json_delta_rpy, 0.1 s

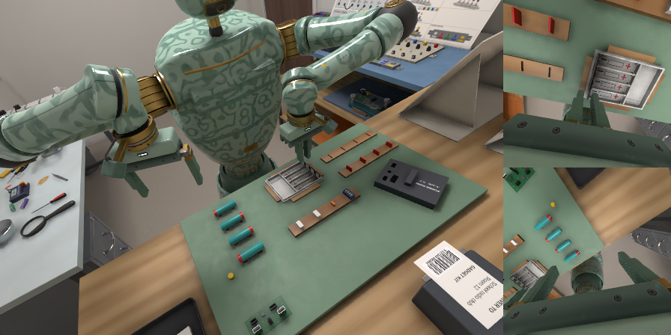R 411 -284 199, -1 0 -100, -38 -93 0, 110. L 396 64 58, 0 0 -100, -1 -100 0, 14. Base. Camera 822 -239 533, -69 23 -68, 48 86 -20

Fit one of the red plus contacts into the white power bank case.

{"left": {"position": {"x": 6.9, "y": 18.1, "z": 4.4}}}
